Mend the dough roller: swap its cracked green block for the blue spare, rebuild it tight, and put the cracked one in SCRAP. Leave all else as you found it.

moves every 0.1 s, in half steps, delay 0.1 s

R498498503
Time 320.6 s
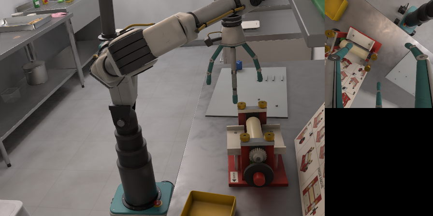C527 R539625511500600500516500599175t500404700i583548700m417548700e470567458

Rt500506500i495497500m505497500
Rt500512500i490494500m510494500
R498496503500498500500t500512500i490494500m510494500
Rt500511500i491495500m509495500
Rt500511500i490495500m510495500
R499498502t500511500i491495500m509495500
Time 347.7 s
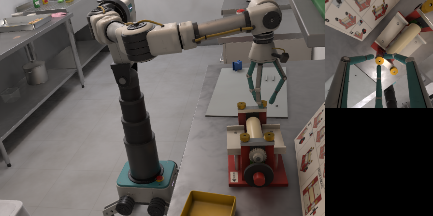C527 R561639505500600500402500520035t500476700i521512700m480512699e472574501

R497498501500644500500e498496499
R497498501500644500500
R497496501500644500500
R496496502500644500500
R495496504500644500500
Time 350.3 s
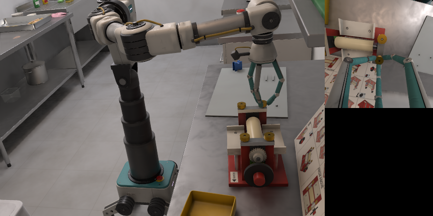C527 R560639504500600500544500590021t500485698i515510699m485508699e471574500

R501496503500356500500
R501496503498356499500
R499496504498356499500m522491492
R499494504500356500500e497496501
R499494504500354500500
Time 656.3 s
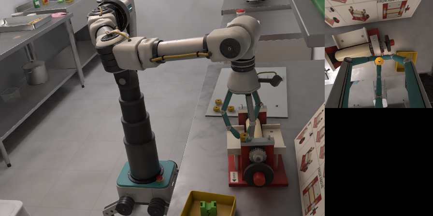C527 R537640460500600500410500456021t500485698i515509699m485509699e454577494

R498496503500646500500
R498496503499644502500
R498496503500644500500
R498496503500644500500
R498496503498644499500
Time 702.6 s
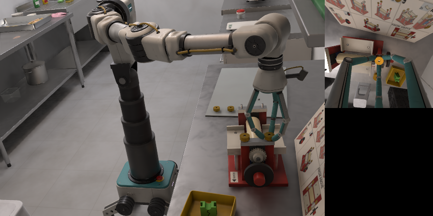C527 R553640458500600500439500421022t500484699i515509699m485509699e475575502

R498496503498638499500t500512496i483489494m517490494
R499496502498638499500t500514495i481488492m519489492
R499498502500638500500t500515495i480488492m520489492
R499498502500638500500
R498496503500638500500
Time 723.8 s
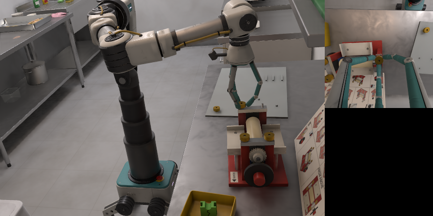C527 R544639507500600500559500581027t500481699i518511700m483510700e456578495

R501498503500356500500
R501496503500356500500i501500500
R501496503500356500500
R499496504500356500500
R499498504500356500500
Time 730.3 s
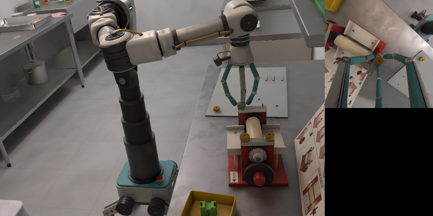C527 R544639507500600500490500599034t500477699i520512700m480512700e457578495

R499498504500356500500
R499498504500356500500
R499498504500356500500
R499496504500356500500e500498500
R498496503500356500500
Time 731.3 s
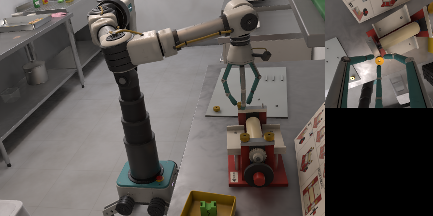C527 R544639507500600500419500441034t500477699i520512700m480512700e457578495

R497496505500356500500
R497498505500356500500
R498496503500356500500
R496496502500356500500
R496496502502356501500
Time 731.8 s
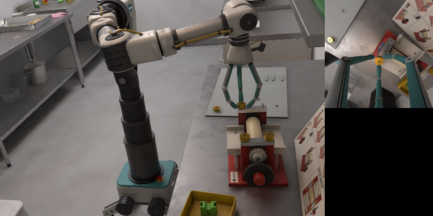C527 R544639508500600500499500400034t500477699i520512700m480512700e456577495

R496498502502356501500
R497498501500356500500e498494499
R499496502500362500500t500503500i497498500m503498500
R497496501500398500500t500505500i495497500m505497500
R498496503500442500500
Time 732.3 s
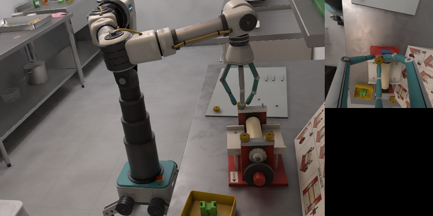C527 R544639507500600500585500447031t500478699i519511700m481511700e456577495

Rt500505500i495497500m505497500
Rt500505500i499500500m501499500
Rt500501500i498499499m503498499
Rt500506498i490494496m511494496
Rt500512495i482489493m519489492
Rt500516494i478487491m523487491
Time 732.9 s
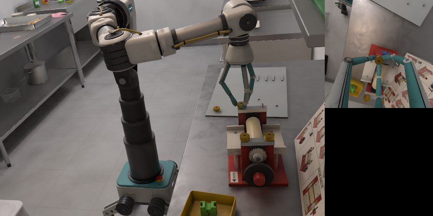C527 R544639507500600500592500462022t500483699i515509699m485509700e456577495

R498496503500524500500
R498496503500568500500
R499496504500610500500i479489492
R499496504498634499500i478490492m521486491
R499496504498642499500
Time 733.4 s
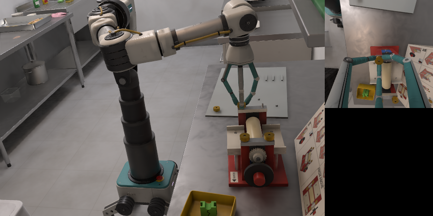C527 R544639507500600500570500428021t500484699i515508699m485510699e456577495

R499496504500644500500
R499496504500644500500e500496500
R499496504500644500500
R499496504500644500500
R501496503500644500500t500514495i477491491m521486491
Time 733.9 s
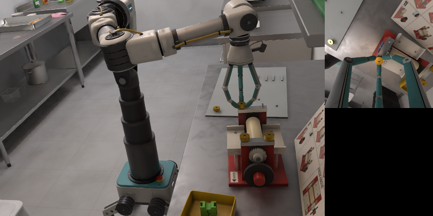C527 R544639507500600500474500403021t500484699i515508699m485510699e456577495

R501496503500644500500
R501496503498646499500
R501496503498646499500
R499496504498644499500
R499496504500644500500e500496500
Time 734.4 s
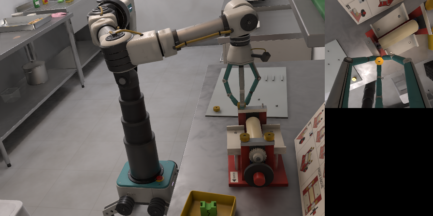C527 R544639507500600500401500485021t500485698i515509699m485510699e457578495

R501496503500644500500
R501496503500644500500
R499496504498644499500
R499496504498646499500
R499496504498646499500
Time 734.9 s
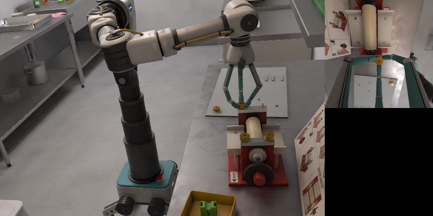C527 R544639507499600500429500570021t500485698i515509699m485510699e457577495

R501496503498646499500
R501496503498644499500
R501496503499644497500e498498499
R501496503499644497500
R499496502499644497500i476492491
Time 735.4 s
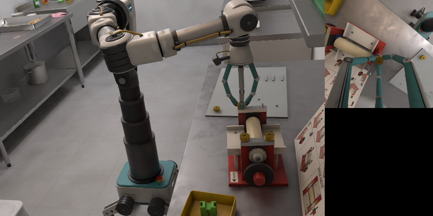C527 R544639507500600500526500597021t500484698i515508699m485509699e457578495

R499498504500644500500
R501498503500622500500t500507498i488496496m511493496
R501496503500580500500t500501500i501500500m501500500
R499496502500516500500t500499500m500501500
R499496502500448500500t500499500i501501500m499501500
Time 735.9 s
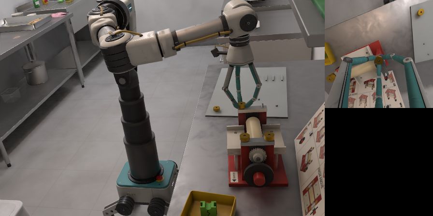C527 R544639507500600500589500546024t500482699i517508699m485510700e456578495

R499498502500398500500t500499500i501502500m498501500
R500498500500372500500t500498500i502502500m498501500e500498500
R500498500500364500500t500497499i503502500m497502500
R501496503500362500500m497501500
R499496504500362500500t500498500
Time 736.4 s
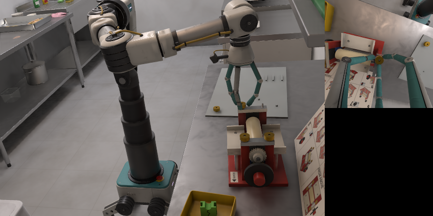C527 R544639507500600500534500594031t500479698i520511700m482512700e457578495

R499498504500362500500
R501498503500362500500t500499501m499500500e500498500
R499498502500362500500t500499501
R498496503500362500500
R499496504500362500500
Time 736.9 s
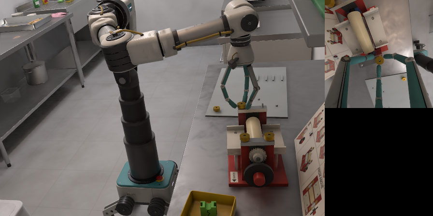C527 R544639507500600500432500573035t500476700i520511700m479512700e457578495

R499496504500362500500
R499498504500362500500
R497498505500362500500e494498498
R497498505500362500500
R497496505500362500500
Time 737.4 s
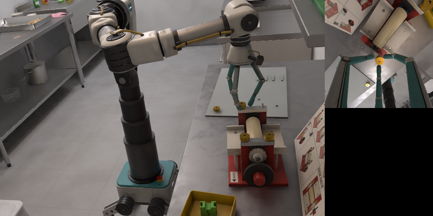C527 R544640507500600500400500492035t500476700i520511700m479512700e457578495

R498496503500362500500
R498498503500362500500
R498498503502362501500
R497496505502362501500
R497496505500362500500e494498498
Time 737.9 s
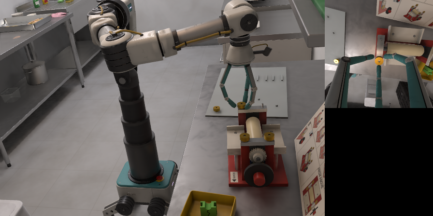C527 R544640507500600500453500412035t500476700i520511700m479512700e457578495

R496496502500362500500
R496496502500362500500
R496498502500386500500t500505500i495498500m505497500
R498498503500426500500
R498498503500464500500t500505500i496498500m505497500
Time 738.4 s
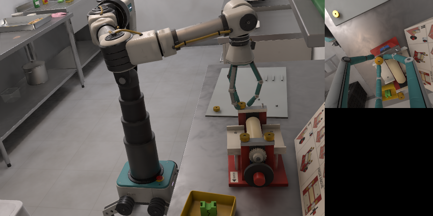C527 R544639507500600500546500411027t500480700i517510700m483510700e456578495

Rt500505500i496497500m501499500
Rt500505500i500499500
Rt500503499i496497498m505497498
R499498502500500500500t500508496i488493495m514492495
Rt500514494i480490492m521488491
Rt500516494i478489492m523487491
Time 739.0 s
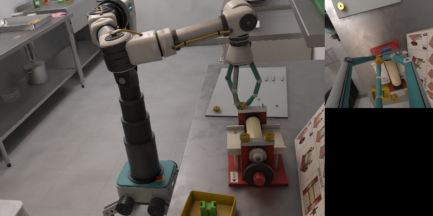C527 R544640507500600500552500414022t500484699i516508699m484509699e456578495

R498496503500508500500i479490492
R498496503500544500500i479491492
R498496503500586500500
R501496503500618500500e500498500
R501496503498632499500
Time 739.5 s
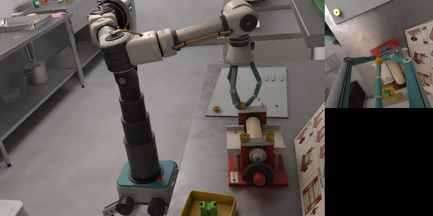C527 R544640507500600500533500406021t500485698i515508699m485509699e456578495

R501496503498636499500
R499496504498638499500i478492492m521487491
R501496503500638500500
R501496503500638500500
R499496502500638500500e500496500
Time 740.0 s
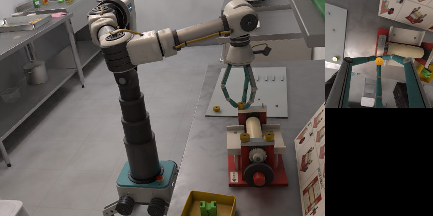C527 R544640507500600500441500420021t500485698i515509699m484509699e457578495

R498496503498638499500
R498496503498638499500
R498496503498638499500
R498496503500638500500
R498496503500638500500t500514496i477492492
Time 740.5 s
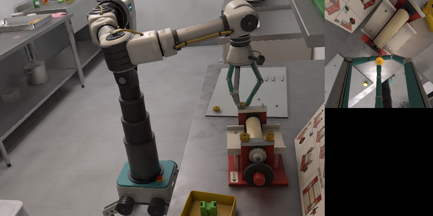C527 R544640507500600500400500506021t500485698i515509699m484509699e457578495

R499496504498638499500
R499496504498638499500
R499496504498638499500e494498498
R499496504500638500500i477493491m522486491
R499496504500636500500
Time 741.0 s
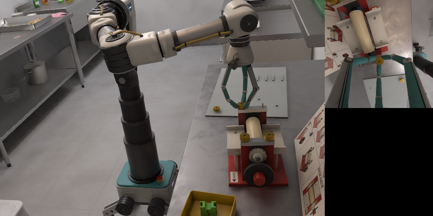C527 R544640507500600500460500592021t500485699i515509699m484509699e457578495

R499496504500636500500
R499496504498638499500
R499496504498638499500
R499496504498638499500
R501496503498630499500e494496498
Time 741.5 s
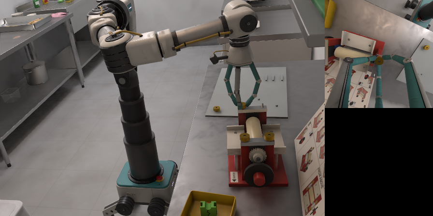C527 R543640507500600500555500584021t500485699i515509699m485509699e456578495

R501496503500594500500i476494491
R501496503500552500500
Ri474497491m520483491
hold
hold
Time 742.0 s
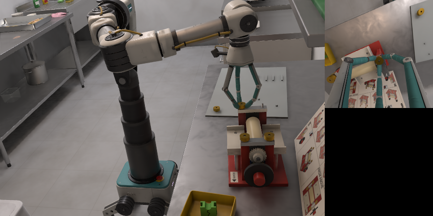C527 R543640507499600500589501546021t500485699i516507699m486510699e456578495

hold
Rt500507498i487498496m510491496
R501494503498498499500t500501500i500500501m500500501
R501478503498496499500t500499500i501501500m499501500
R498460506500488500500t500499500i501501500m498501500
R497450519501460498500t500498499i500501499m498501499
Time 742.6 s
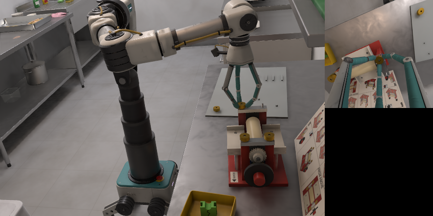C527 R544638507500600500588500547025t500482699i519508700m484511700e456577495

R490456537500426500500t500496500i502502500m497501500
R487474556500398500500t500495500i503503500m496501500
R483492573500386500500t500496500i502503500
R482510584500382500500t500497500m498500500
R480524592500382500500
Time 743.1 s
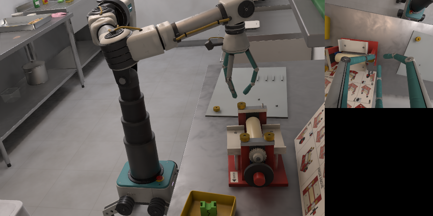C527 R542633518500600500539500592034t500477699i521511699m480512699e457576495

R479534597499382502500
R480540599499382502500e514510504
R480544602502380501500
R479550604502380501500
R477554603502380501500
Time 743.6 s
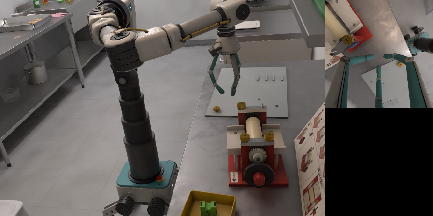C527 R538640536500600499463501593035t500476699i521511699m480512699e460578496

R478556601500382500500i500501500
R478560601500382500500
R480562599502382501500e535524516
R479566597502380501500e537524517
R480566592502380501500e537522517
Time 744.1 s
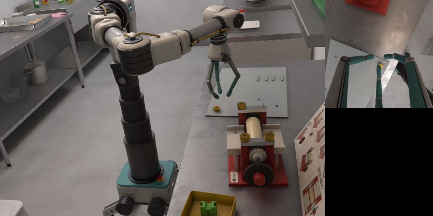C527 R534653557500600499405500532035t500476699i521512699m480512699e467583499

R481570586500382500500
R482568577501386498500
R487560559501400498500
R491548539502418501500
R494530520500448500500
